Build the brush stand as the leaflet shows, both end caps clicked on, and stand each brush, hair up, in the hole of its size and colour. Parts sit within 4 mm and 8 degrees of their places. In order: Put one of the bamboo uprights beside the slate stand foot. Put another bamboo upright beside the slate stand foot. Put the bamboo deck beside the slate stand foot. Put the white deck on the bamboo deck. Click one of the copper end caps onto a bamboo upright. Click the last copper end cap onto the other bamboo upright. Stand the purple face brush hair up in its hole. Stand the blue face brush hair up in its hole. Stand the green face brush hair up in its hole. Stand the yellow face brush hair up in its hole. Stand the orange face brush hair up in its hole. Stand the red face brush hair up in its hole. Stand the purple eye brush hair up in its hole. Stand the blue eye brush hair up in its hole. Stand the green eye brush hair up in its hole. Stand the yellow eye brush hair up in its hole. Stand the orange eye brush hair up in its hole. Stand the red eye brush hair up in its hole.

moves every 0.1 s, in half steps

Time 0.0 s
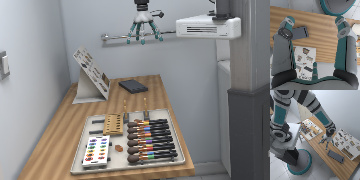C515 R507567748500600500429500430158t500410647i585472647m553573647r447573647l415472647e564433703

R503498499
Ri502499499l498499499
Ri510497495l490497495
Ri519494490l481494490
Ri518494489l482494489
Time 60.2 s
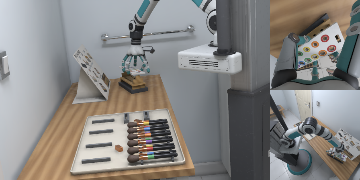C515 R490616784489599496406488467099t500465647i612464629m540556647r459556647l390464630e550488728

hold
R501498498
R501498496
hold
hold
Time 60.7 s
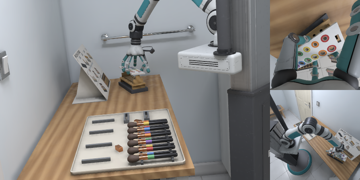C515 R490616784489599496406488467099t500465647i612464629m540556647r459556647l390464630e550488728

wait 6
R503498499
R502498497
R502500497
R502500501
R502502504
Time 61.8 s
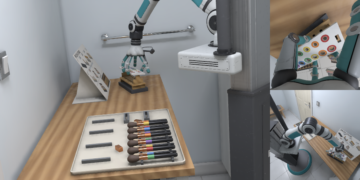C515 R490616784489599496406488467099t500465647i612464629m540556647r459556647l390464630e550489728

R502502504
R502504501
R501504498
R499502497
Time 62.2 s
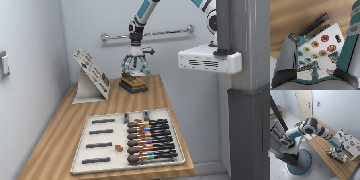C515 R489617784489599496406488467099t500465647i612464629m540556647r459556647l390464630e549489729

R497502498
R497500498502500497500
R497500498504500491500
R498502499505500486500
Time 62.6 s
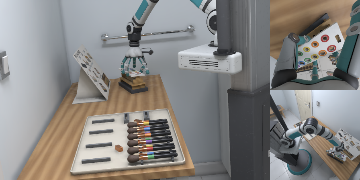C515 R488618783493600498406493467099t500465647i612464629m540556647r459556647l390464630e548490728

R501504498506500485500
R501504498506500487500
R503504499
R504508501
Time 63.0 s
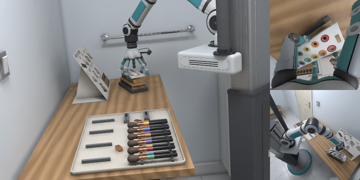C515 R489620783501600501406501467099t500465647i612464629m540556647r460556647l390464630e545492728

R503508502
R503508499
R503506499
R503506499
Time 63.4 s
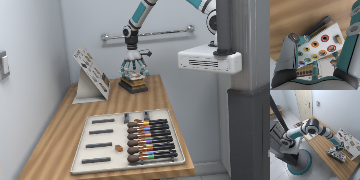C515 R489622783501600501406501467099t500465647i612464629m540556647r460556647l390464630e544493728

hold
hold
Rt500492500m505507500r495507500
Rt500480499m501502502r499502502
Rt500480499m500499503r500499503
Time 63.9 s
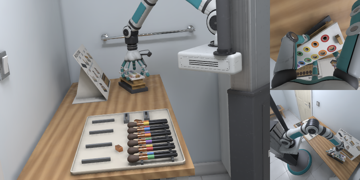C515 R489622783501600501406501467109t500457647i612464629m542559648r457559648l390464630e544494728

Rt500486499m502501501r499502501
Rt500499500m505505500r496506500
Rt500505501m506508499r494508499
Rt500506501m505507499r494507499
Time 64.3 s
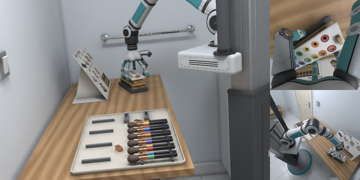C515 R489622783501600501406501467122t500446646i612464629m545561649r455562649l390464630e544494728

Rm505507498r495507498
Rm505506499r495507498
Rm504506499
Rm503504499
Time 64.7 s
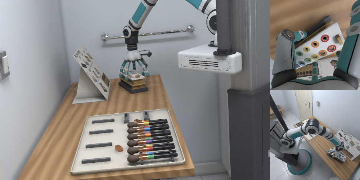C515 R489622783501600501406501467136t500451647i612464629m552572647r448572647l390464630e544494728

hold
R503496499t500482500i501500500m499499500r501499500l497499499
R503488499t500486500m497496500r503496500
R502476497t500494499m495494500r505494500
R501464491500504500500t500500499m494492499r506492499
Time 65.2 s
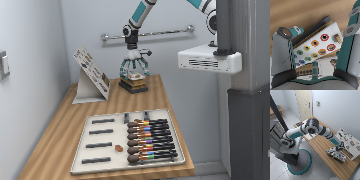C515 R489620783501600501406501467137t500438647i613463629m549568647r451568647l386463628e545492728

R504454481500510500500m494492500r506492500
R502458458500522500500t500499500m494492500r506492500
R502466433500536500500t500487500m494492500r506492500
R502484406500550500500m494491500r506491500
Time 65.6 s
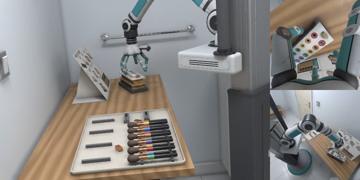C515 R489613777501600501402501478123t500438647i613464629m543559647r457559647l387463629e548485721

R501500389500560500500m494491500r506491500
R502508377497564501500m494491500r507491500
R503510376497566501500m493491500r507491500
R503510376500568500500m493491500r507491500
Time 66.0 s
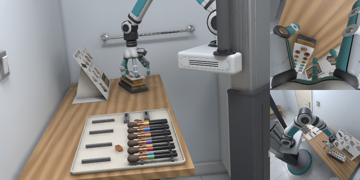C515 R489613749501600500404501529111t500426646i613464629m534547647r466547647l387463629e548478709

R501510375500568500500m493491500r507491500
R501510375499568502500m493491500r507490500
R503510376499568502500m493490500r507490500
R503510376497568501500m493490499r507490499
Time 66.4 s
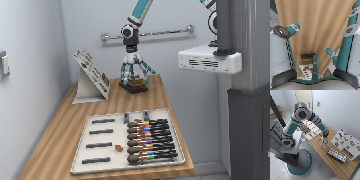C515 R489616722501600501430500571092t500425646i613464629m526536647r475535647l387463629e548474698

R504510374497568501500m493490499r507491499
R503510376499568502500m493491500r507491500
R501510375500568500500m493491500r507491500
R501510375499568502500m493491500r506491500
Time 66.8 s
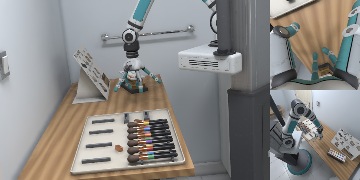C515 R489618695501600501473500596074t500425646i613464629m518525647r483524647l387463629e547472686

R501512375499568502500t500519500i499500501m496495497r503495497l502501502
R501510375497568501500t500509500i500499500m500499500r500499500l501500500
R501510375497568501500t500508500m499498501r501498501
R501510375499568502500t500504500i500500499l499500499
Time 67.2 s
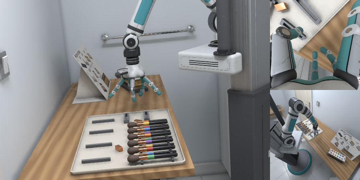C515 R490621668500600500523500597059t500437647i612463630m515520646r485520646l389464630e545473674

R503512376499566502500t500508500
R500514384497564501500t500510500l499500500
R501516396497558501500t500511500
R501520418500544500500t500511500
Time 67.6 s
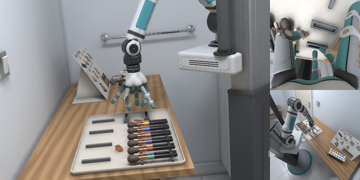C515 R490624643500600500564500576049t500448647i609465633m513518647r487518647l386463629e543476661

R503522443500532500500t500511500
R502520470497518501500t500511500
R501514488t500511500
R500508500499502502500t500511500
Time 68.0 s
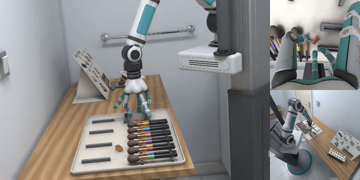C515 R490628635500600500575500566040t500460647i608465633m513518647r487518647l387464629e541480656

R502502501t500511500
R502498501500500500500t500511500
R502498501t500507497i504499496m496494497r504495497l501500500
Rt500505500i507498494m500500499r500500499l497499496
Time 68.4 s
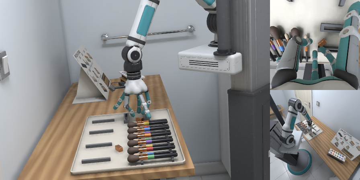C515 R490629635500600500576500566028t500475646i608465633m512517646r488517646l388464630e541480656

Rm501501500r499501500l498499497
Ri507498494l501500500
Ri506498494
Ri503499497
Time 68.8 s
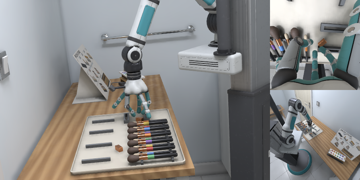C515 R490629635500600500576500566028t500478647i615463627m513518646r487518646l389464629e541480656

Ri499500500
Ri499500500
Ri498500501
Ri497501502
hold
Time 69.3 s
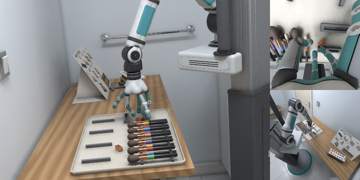C515 R490629635500600500575500566028t500478647i611464630m513518646r487518646l389464630e541480656

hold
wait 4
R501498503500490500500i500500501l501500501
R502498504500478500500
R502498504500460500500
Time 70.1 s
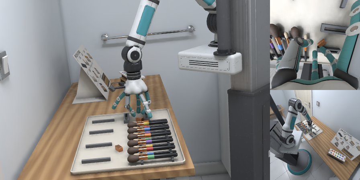C515 R490629635500600500570500571028t500478647i611464630m513518646r487518646l390464630e541480656

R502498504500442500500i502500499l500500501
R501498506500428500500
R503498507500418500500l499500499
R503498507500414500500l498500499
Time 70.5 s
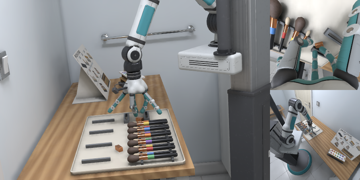C515 R490629636500600500527500596028t500478647i613464629m513518646r487518646l389464631e541480656

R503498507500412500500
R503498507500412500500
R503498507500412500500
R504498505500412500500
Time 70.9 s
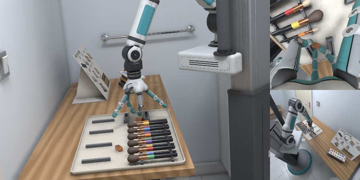C515 R490629638500600500462500593028t500478647i613464629m513518646r487518646l387464629e541480657

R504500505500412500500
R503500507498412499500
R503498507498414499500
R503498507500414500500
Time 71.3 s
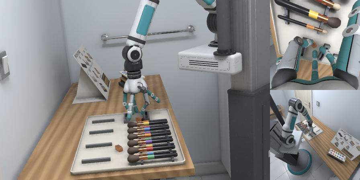C515 R491629639500600500414500551028t500478647i613464629m513518646r487518646l387464629e541479658

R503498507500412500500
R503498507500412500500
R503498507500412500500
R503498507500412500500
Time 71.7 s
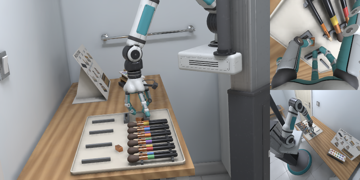C515 R491629640500600500401500488028t500478647i613464629m513518646r487518646l387464629e541479658

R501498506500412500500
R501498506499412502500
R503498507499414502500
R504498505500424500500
